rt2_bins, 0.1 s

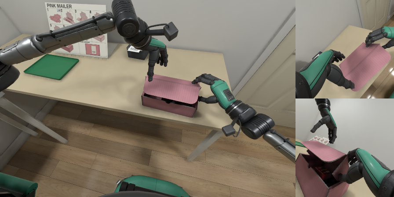R 505 -97 899, 51 62 -60, 57 28 77, 45, tips 15 16 125, 21 76 125, 4 76 125, -13 77 122, -27 79 109. L 501 64 980, -9 -9 -99, -94 34 6, 90, tips 15 6 124, 21 -99 126, 4 -99 125, -13 -100 122, -28 -99 105. Base. Head 12 45. Camera 133 17 1285, 59 15 -79, 20 -98 -3

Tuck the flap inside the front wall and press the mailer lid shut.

0 128 128 128 128 128 128 146 128 128 128 128 128 128 128 128 128 128 128 128 128 128 128 127 118 122 134 130 131 16 128 128 128 128 128 128 128 128 128 128 128 128 128 128 128 128 128 128 128 128
